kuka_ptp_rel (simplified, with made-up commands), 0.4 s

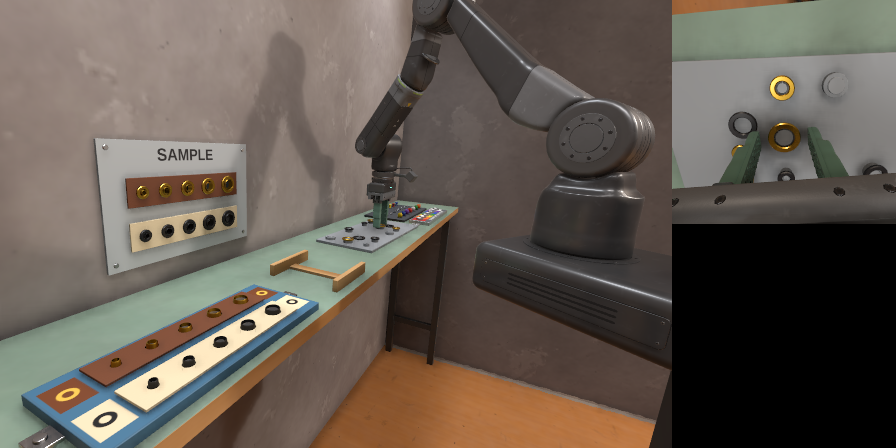R joints -7 56 82 0 42 -25, 599 0 28, 0 0 -100, -52 85 0, 48. Torso joints 494. Base. Camera -217 654 244, 83 -51 -22, -51 -86 5

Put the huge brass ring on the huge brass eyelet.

PTP_REL {A1 0.00, A2 -0.02, A3 0.06, A4 -0.01, A5 0.03, A6 0.01}
GRIP(0.0)
